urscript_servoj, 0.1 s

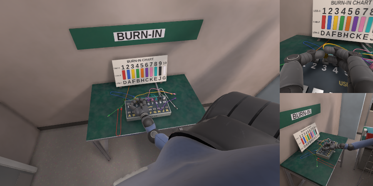R joints -22 15 -7 110 24 -15 104, 650 -386 96, 94 -25 -24, -27 -96 -3, 1, tips 0 -16 160, 15 2 159, -15 13 161. Torso joints 942. Base. Head -35 50. Camera 114 -50 953, 53 -36 -77, -57 -82 0
servoj([-0.3897, 0.2620, -0.1242, 1.9209, 0.4213, -0.2599, 1.8103])
rq_move(253)
set_thumb([0.000, -0.016, 0.160])
set_index([0.015, 0.002, 0.159])
set_middle([-0.015, 0.013, 0.161])
set_torso([0.942])
set_base([0.000, 0.000, 0.0000])
set_head([-0.6096, 0.8740])

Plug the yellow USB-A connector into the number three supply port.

servoj([-0.3898, 0.2559, -0.1191, 1.9187, 0.4194, -0.2493, 1.8329])
rq_move(255)
set_thumb([0.000, -0.006, 0.153])
set_index([0.015, -0.003, 0.156])
set_middle([-0.015, 0.004, 0.156])
set_base([0.000, 0.000, 0.0002])
set_head([-0.6075, 0.8730])
